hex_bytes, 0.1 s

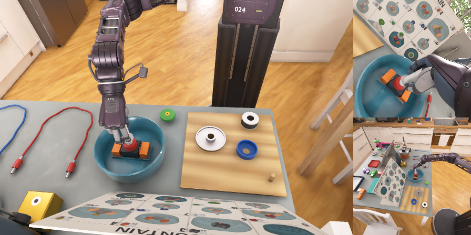R -164 470 347, 0 100 -1, 2 -1 -100, 22, tips 12 21 104, 21 55 105, 5 56 105, -9 36 48, -18 35 43. Base. Camera 1433, -5 76 65, 100 6 0

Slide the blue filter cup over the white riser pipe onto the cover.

86080573B800800800A9F8008008008008008008008008008007F282F80C7FC822800800800
